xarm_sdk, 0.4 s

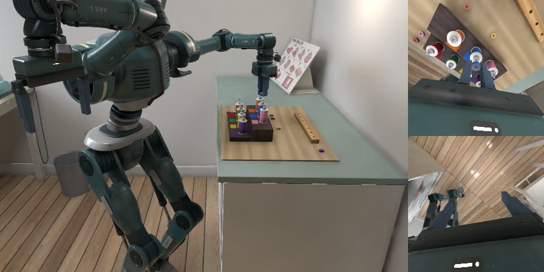R 340 -486 338, 0 0 -100, 0 -100 0, 110. L 329 429 166, 0 -1 -100, 90 -43 1, 19. Base. Camera 934 -822 568, -54 74 -40, 81 59 0
right.set_servo_cartesian([340.0, -485.9, 338.1, 180.0, 0.0, 0.0])
right.set_gripper_position(850)
left.set_servo_cartesian([329.4, 429.4, 166.3, 179.6, 0.2, 64.3])
left.set_gripper_position(150)
base.move(0.0, 0.0, 0.0)

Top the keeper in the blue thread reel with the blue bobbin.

right.set_servo_cartesian([339.9, -485.8, 338.1, 180.0, 0.0, 0.0])
left.set_servo_cartesian([330.4, 429.6, 147.0, 179.7, 0.2, 64.4])
left.set_gripper_position(105)
base.move(-0.1, 0.2, 0.0)
